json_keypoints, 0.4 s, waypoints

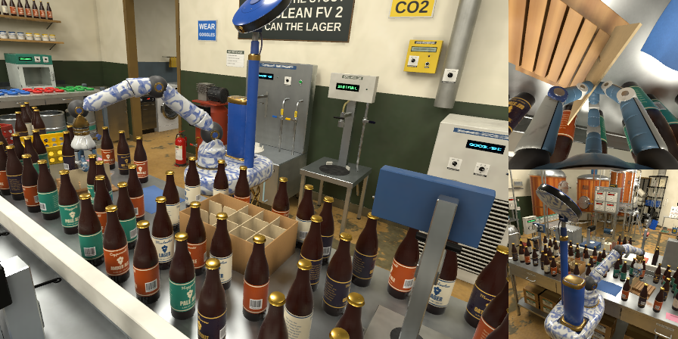R 575 -242 128, 0 0 -100, 16 99 0, 0, tips 0 -8 146, 5 5 146, -5 5 146. Base. Camera 1202 1081 632, -77 -54 -34, -59 80 5
{"arm": {"points": [576.0, -241.4, 248.1, 573.8, -251.4, 128.1, 577.0, -231.7, 128.1], "thumb": [0.0, -8.5, 146.4], "index": [5.3, 4.6, 145.8], "middle": [-5.4, 4.6, 146.2]}, "base": [0.0, 0.0, 0.000]}

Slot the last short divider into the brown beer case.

{"arm": {"points": [563.1, -199.5, 397.8, 559.1, -219.9, 277.8, 565.8, -179.2, 277.8], "thumb": [0.0, 13.4, 133.0], "index": [-18.6, -10.4, 125.8], "middle": [19.0, -11.4, 125.9]}, "base": [0.2, 0.0, 0.000]}
